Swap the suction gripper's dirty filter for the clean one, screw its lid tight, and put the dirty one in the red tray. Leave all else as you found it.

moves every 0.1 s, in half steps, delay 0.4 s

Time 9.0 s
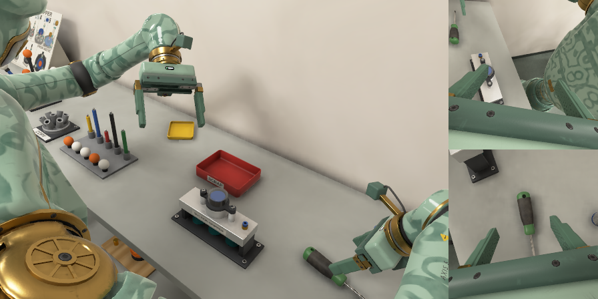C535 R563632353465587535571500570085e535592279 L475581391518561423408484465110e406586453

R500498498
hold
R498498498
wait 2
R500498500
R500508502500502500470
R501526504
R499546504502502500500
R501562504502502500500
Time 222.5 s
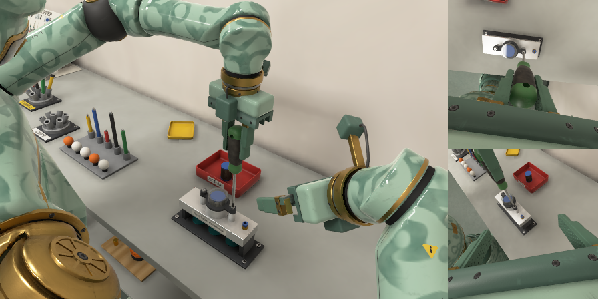C535 R529588349471566569592500538110e525583248 L506586375501600500558500418031e443535412

L496506503500604502500
L498506502501602504500
L498506502501604504500
L498508502501604504500
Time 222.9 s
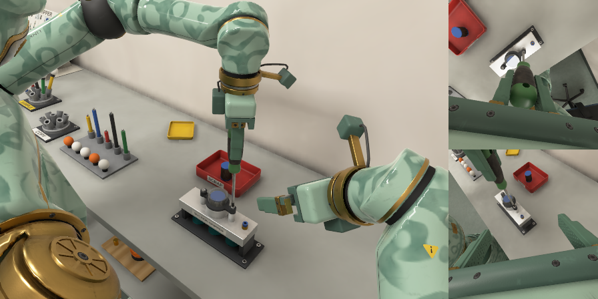C535 R529588349471566569592500538110e525583248 L506586376501600501484501401031e442534412

L498508500498604502500
L500506500499604504500
L500506500501604504500
L500508498501604504500
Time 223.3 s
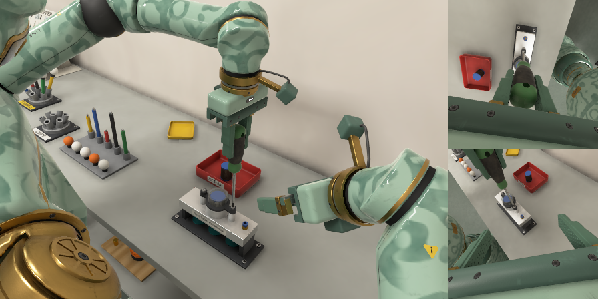C535 R529588349471566569592500538110e525583248 L506586376501600501420502440031e442534412

L500508498498604502500
L500506498499598504500
L500502498499574504500
L498498498501544504500
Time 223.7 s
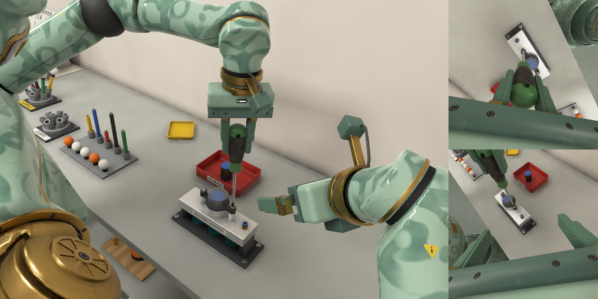C535 R529588349471566569592500538110e525583248 L507586376501600501401501513031e442533411

L496492499500520502500
L496486499498500502500
L496488499498458502500
L498494500500416500500
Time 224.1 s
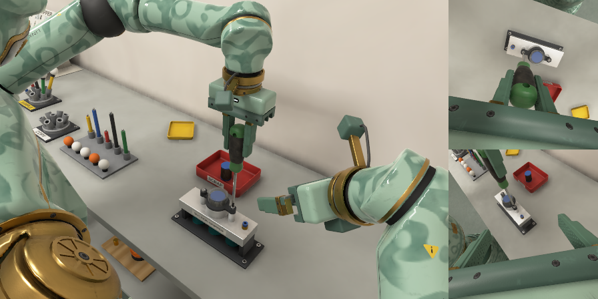C535 R529588349471566569592500538110e525583248 L508586376501600500422501563031e443533411

L496498501502400500500
L494498501500396500500
L496498499500396498500e499506508
L498500498500396498500
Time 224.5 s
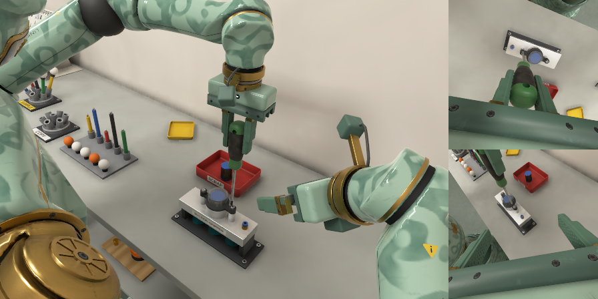C535 R529588349471566569592500538110e525583248 L507584376500600500404500527031e442533410

L498500498500396500500
L496498499500396500500
L497498496500396500500
L497498496500396500500
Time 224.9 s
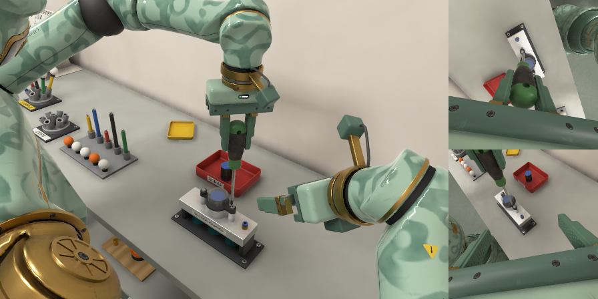C535 R529588349471566569592500538110e525583248 L506584376500600500413500451031e442533411

L499500496500396500500
L499500496500394500500
L502500498500396500500
L502498498502396500500
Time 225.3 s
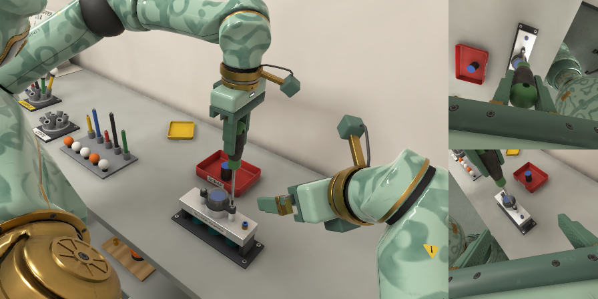C535 R529588349471566569592500538110e525583248 L506584376500600500463500407031e442533411

L502498498502396500500
L502498498500402500500
L500500498500438500500
L500500500500478500500
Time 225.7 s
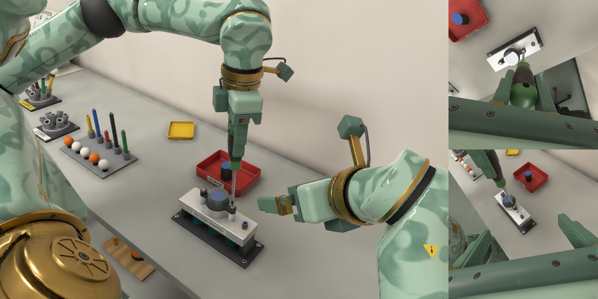C535 R529588349471566569592500538110e525583248 L507584375500600500548500412031e443534411

hold
hold
L500502498
L500504498
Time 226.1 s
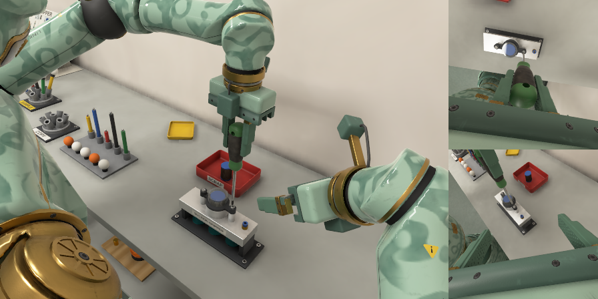C535 R529588349471566569592500538110e525583248 L507584375499600500577501436031e443534410

L500510500
L500514500500508500500
L498510500500544500500
L496508503500586500500
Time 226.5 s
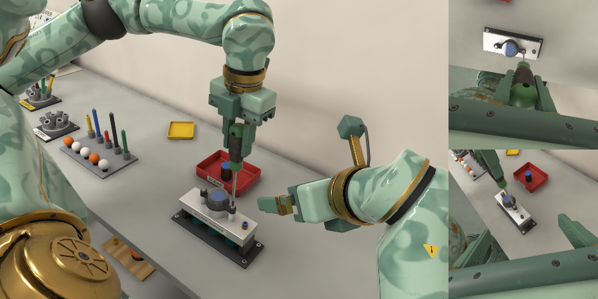C535 R529588349471566569592500538110e525583248 L507585375499600500577500436031e444535410

L496508503500606500500
L497508505500610500500
L499508504500610500500
L499508504500610502500
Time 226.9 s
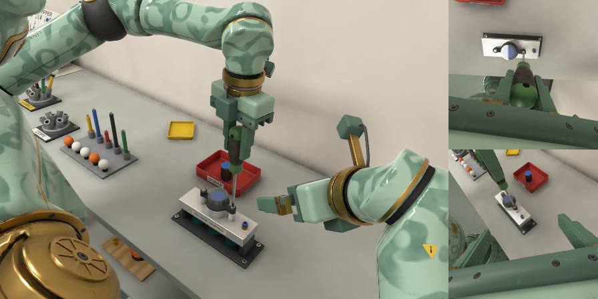C535 R529588349471566569592500538110e525583248 L507586375500600500544500410031e443535411

L500508502500612502500
L500508502500610500500
L500508502500610500500
L500508502500612500500
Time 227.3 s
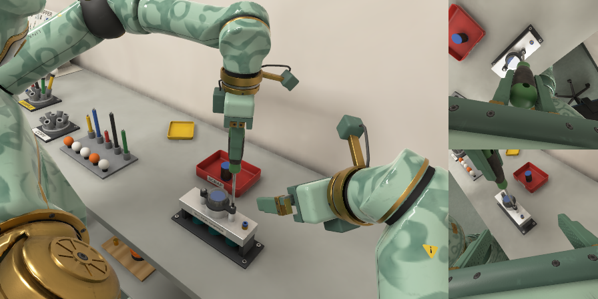C535 R529588349471566569592500538110e525583248 L506586376500600500474500403031e443534411

L502508502500612502500
L502508502500610502500
L502508500500610500500
L502508500500612500500
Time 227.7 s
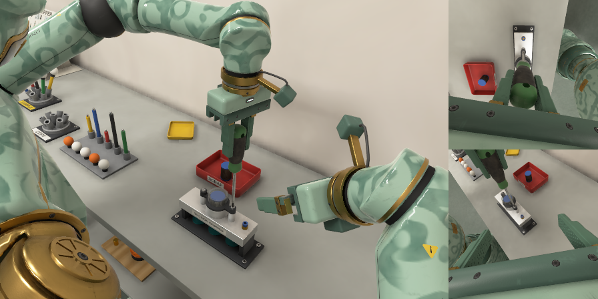C535 R529588349471566569592500538110e525583248 L507586376501600500412501453031e442534411

L504508497500612502500
L503508495500602502500
L501504496500566500500
L500500498
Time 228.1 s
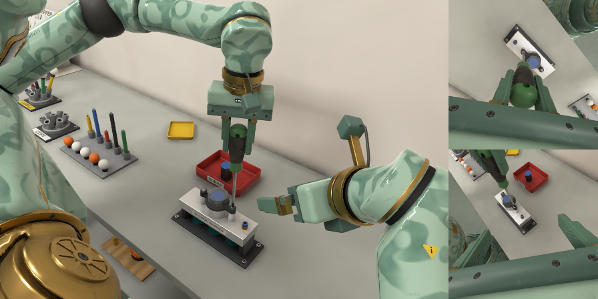C535 R529588349471566569592500538110e525583248 L507586377501600500409501542031e443534411

L500494500
L500488500498494500500
L498488500500458500500
L496494501500418500500
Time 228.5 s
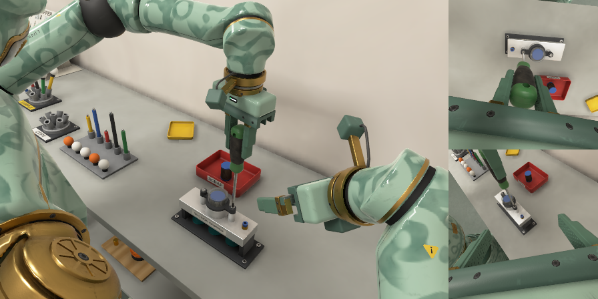C535 R529588349471566569592500538110e525583248 L508586376501600501432500573031e443533410

L496498503500400500500
L496498503500396500500
L496498501500394500500e501506506
L494498499500396500500
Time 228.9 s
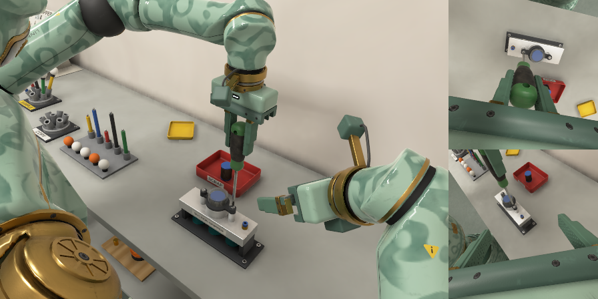C535 R529588349471566569592500538110e525583248 L508585376500600500413500549031e443533410

L495500497500396498500
L498500498500396500500
L498500498500398500500
L497500496500396500500
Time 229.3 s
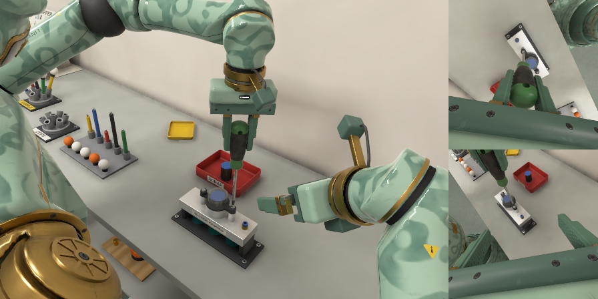C535 R529588349471566569592500538110e525583248 L507585377500600500404500473031e443533411

L497498496500396500500
L499498496500396500500
L499498496502396500500
L499500496502396500500
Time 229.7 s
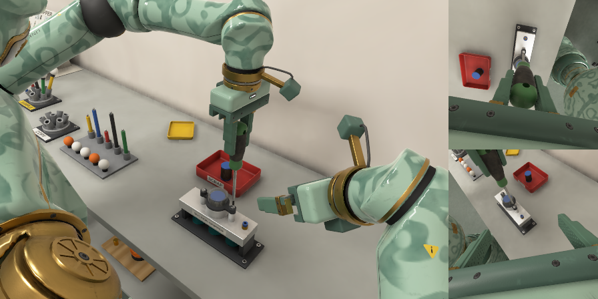C535 R529588349471566569592500538110e525583248 L507585376500600500451500413031e443534411

L501498496500396500500
L502498498500402500500
L500498498500438500500
L500500500
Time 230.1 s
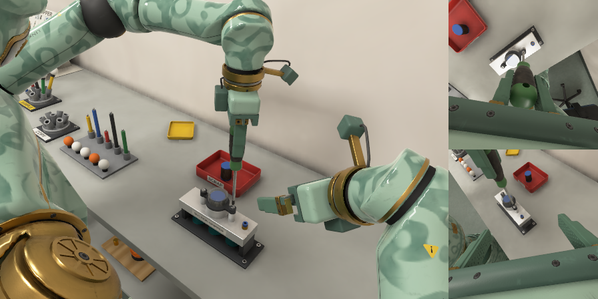C535 R529588349471566569592500538110e525583248 L507585375500600500536500407031e443534410

hold
L498498500500500500500
hold
L498498498500496500500
